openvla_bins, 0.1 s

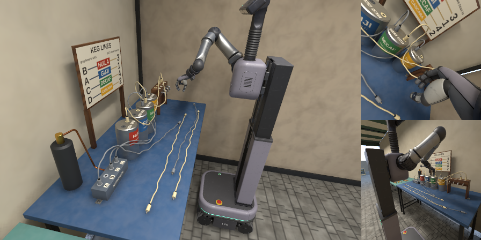R 6 -205 1312, -5 82 56, -92 -26 29, 19, tips 13 24 105, 20 55 105, 5 55 106, -8 34 56. Base. Camera 726, 5 -87 -48

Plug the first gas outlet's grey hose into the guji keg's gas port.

128 128 128 128 128 128 59 128 128 128 128 128 128 128 128 128 128 128 128 129 124 128
